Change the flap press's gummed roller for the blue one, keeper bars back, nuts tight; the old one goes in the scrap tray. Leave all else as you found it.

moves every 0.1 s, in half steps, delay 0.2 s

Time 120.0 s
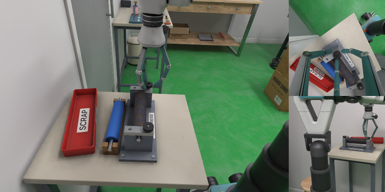C537 R506588386500600500533500406037t500475700i522513699m478513699e555514464

R503498497500648500500e505506503
R503498497500648500500
R502496499498648501500
R502498499498648501500
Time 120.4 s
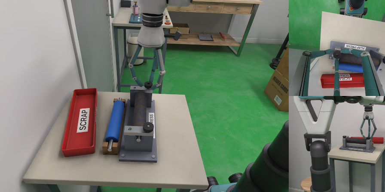C537 R506588386500600500452500412037t500475700i522513699m478513699e555515464

R502498499500648500500
R503498497500648500500e504508502
R503498497500648500500
R503498497500650500500
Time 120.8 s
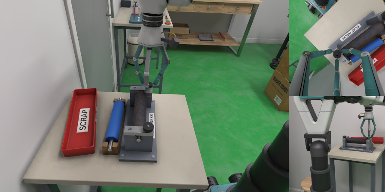C537 R506588386500600500403500476037t500475700i522513699m478513699e556517463

R502496499500650500500
R502498499500648500500
R502496499498648501500e508508504
R503498497500648500500
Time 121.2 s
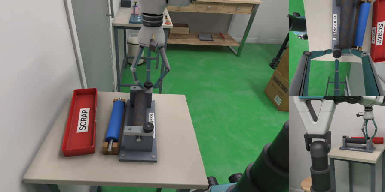C537 R506588386500600500418500557037t500475700i522513699m478513699e556519463

R503496497500624500500
R503498497500578500500
R502498499500536500500
hold
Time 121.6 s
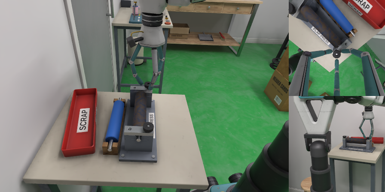C537 R506588386500600500481500598037t500475700i522513699m478513699e556521463

hold
R503498497
Rt500503500i498499500m502499500
R503498497500496500500t500505500i496498500m504498500
R503498497500494500500t500505500
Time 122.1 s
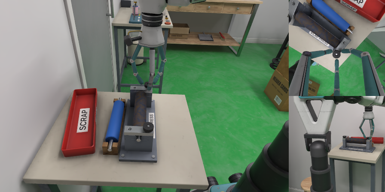C537 R506588386500600500490500599037t500475700i522513699m478513699e556521463

R503498497500490500500t500505500i496498500m504498500
R503498497501490502500t500500499i496498500m504498500
R502498499501490502500i496497500m504498500
R502498499500482500500i501500500m504497500
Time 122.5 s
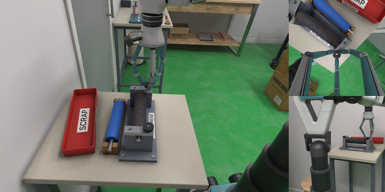C537 R506588386500600500486500599027t500480700i517510699m483510699e556521463

R502496499500446500500t500509498i492495497m508496497
R503496497500404500500t500517495i483490493m517491493e501484507
R502496499500372500500i482489493m518491493
R502496499501358502500t500514496i483488493m518492493
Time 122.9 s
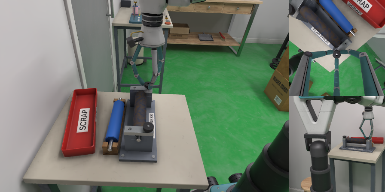C537 R506588386500600500469500595024t500480699i516510699m484508699e556521463

R502496499500354500500
R502496499500352500500i484487493m519493493
R502496499500352500500
R502496499500352500500e501480507
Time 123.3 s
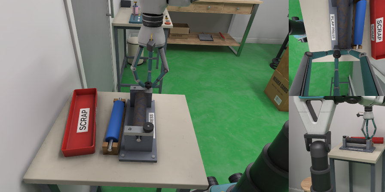C537 R507588386500600500411500546023t500482698i515510699m484507699e556519463

R503496497501352502500
R503496497501352502500
R503496497500350500500
R503496497500350500500
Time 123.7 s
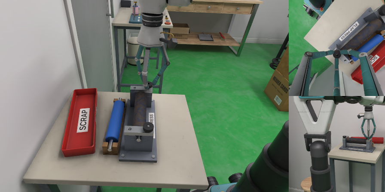C537 R506588386500600500406500465023t500482699i516510699m485508699e555517463

R503496497500352500500i483487493m519494493
R503494497501352502500
R504494499501352502500e501484504
R504494499501352502500
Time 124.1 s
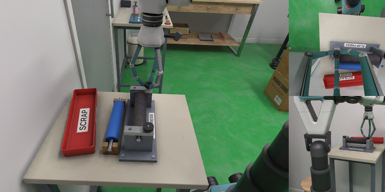C537 R506588386500600500463500407023t500482698i515510699m485508699e555515464

R504494499500352500500t500514496i480485492m522492492
R504494499500352500500t500516495i478483490m525490490
R504494499501352502500t500518494i476482488m528489488
R504494499501352502500
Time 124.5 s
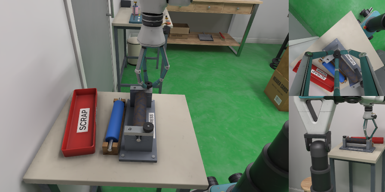C537 R506588386500600500544500410023t500482699i515510699m485509699e555513464

R504496499501352502500i475483488m526489489e500486503
R503498500503352500500
R503498500503352500500
R503498500501352502500
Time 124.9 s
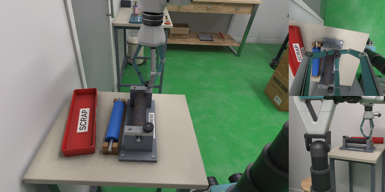C537 R506587386500600500596500473022t500482698i516509699m486509698e555512464

R503498500500352500500
R503498500500358500500
R503498500500398500500i474485489
R503498500500442500500e503492503
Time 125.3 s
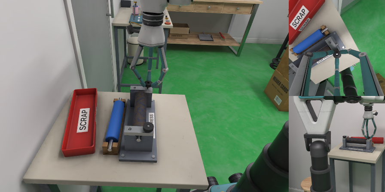C537 R506587386500600500585500553022t500482699i516509699m486509698e554510464

hold
hold
hold
hold
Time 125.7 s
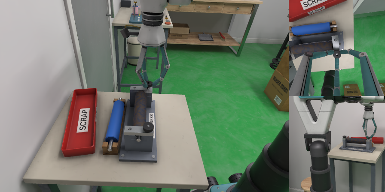C537 R507587386500600500561500579022t500482698i516509699m486509698e554509464

R502482499501514502500
R506468495501530502500
R519464479500550500500
R538472458500566500500t500515496i477487491m521492492
R560486435500582500500t500511497i481489492m518494494
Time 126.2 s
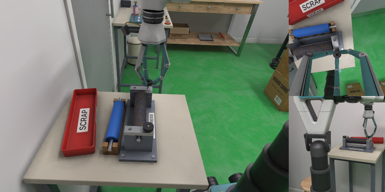C537 R507585386500600500568500573022t500482698i516509699m486509698e554509464

R575496418500594500500i480488492
R583504409500600500500t500514496i477486490m520492492e467522463
R583512409500604500500t500516495i474485488m522490491
R575528421499606498500t500518494i471484487m525488490
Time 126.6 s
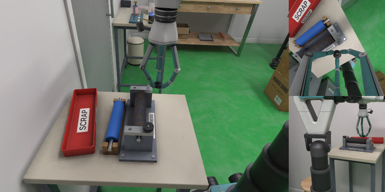C537 R516583376499600500593501536023t500482699i517509699m486510699e551510461

R560546435499606498500
R543570457499604498500i473485488
R525586474499600498500
R513592487499590498500
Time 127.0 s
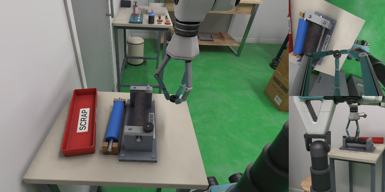C537 R527588363500600500597500478022t500483698i516510699m486509699e545516454

R506590495500578500500t501514496i476487490m521491492
R503582497500556500500t501511497i480489492m517493494
R502572499501534502500t501511497i479489491
R502558499500516500500t501511497
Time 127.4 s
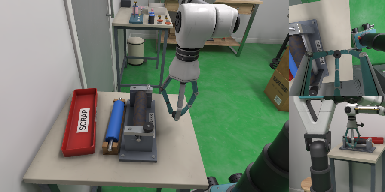C537 R529603361500600500575500434022t500483699i516510699m486509699e547526451

R503542500t501511497i478488491
R502522499
hold
R502500499500500503500
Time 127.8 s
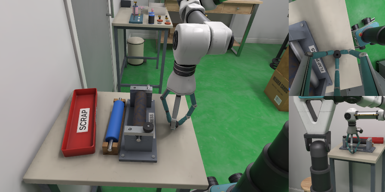C537 R529613361501600500567500426023t500482699i516510699m486509699e549532450

R502500499t501513496i476487490m520491492
Rt501515495i474486489m523490491
Rt501517494i471484487m525488489
Rt500509498i485492495m513494496
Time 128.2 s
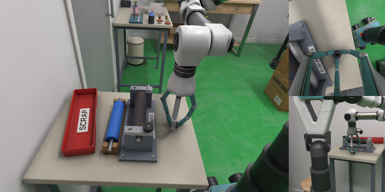C537 R529613361500600500567500426022t500482699i516510699m486509699e549533450

Rt500499500i500499500m500500501
Ri501500500m499501500
Rt500498500i501501500m499501500
Rt500498500i501501500m498501499
Rt500497500i502501500m498501500
Rt500491500i507504500m492505500
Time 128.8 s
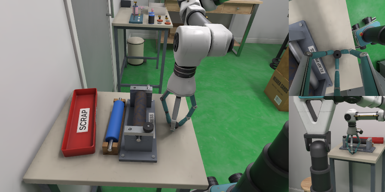C537 R529613361500600500567500426027t500480699i518511699m484510699e550533450

Rt500486501i512506500m487507501
Ri510505500
Rm493503500
hold
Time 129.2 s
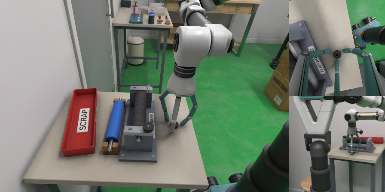C537 R529613361500600500567500426050t500468699i527516699m474516699e550533450

hold
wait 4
R503486497
R503468497
R503442497500504500500
